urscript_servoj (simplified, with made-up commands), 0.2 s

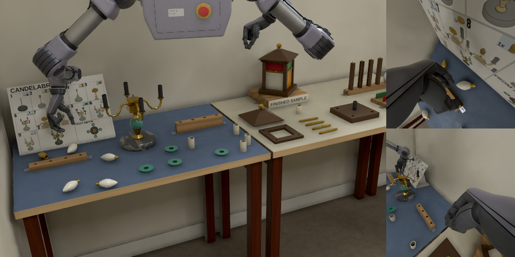R joints 4 47 129 83 -83 -6, 395 -256 376, -21 25 -94, 66 75 5, 0, tips 15 41 124, 21 51 125, 5 49 125, -12 41 60, -27 39 55. L joints -23 50 93 47 -89 102, 212 542 117, -19 -55 -81, 31 -82 48, 36, tips 15 -21 124, 23 -72 125, 5 -72 125, -11 -40 67, -27 -38 60. Torso joints 710. Base. Camera -1531 -10 831, 92 1 -40, -1 -100 -5
right: servoj([0.0699, 0.8257, 2.2464, 1.4445, -1.4471, -0.1041])
right: rq_move(255)
right: set_thumb([0.015, 0.041, 0.124])
right: set_index([0.021, 0.051, 0.125])
right: set_middle([0.005, 0.049, 0.125])
right: set_ring([-0.012, 0.041, 0.060])
right: set_little([-0.027, 0.039, 0.055])
left: servoj([-0.4010, 0.8776, 1.6246, 0.8217, -1.5540, 1.7722])
left: rq_move(159)
left: set_thumb([0.015, -0.021, 0.124])
left: set_index([0.023, -0.072, 0.125])
left: set_middle([0.005, -0.072, 0.125])
left: set_ring([-0.011, -0.040, 0.067])
left: set_little([-0.027, -0.038, 0.060])
set_torso([0.710])
set_base([0.000, 0.000, 0.0000])

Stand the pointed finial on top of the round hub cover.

right: set_thumb([0.016, 0.045, 0.123])
right: set_index([0.021, 0.049, 0.124])
right: set_middle([0.005, 0.049, 0.124])
right: set_ring([-0.011, 0.041, 0.060])
left: servoj([-0.4208, 0.8965, 1.5764, 0.8175, -1.5298, 1.8776])
set_base([0.000, 0.000, 0.0001])
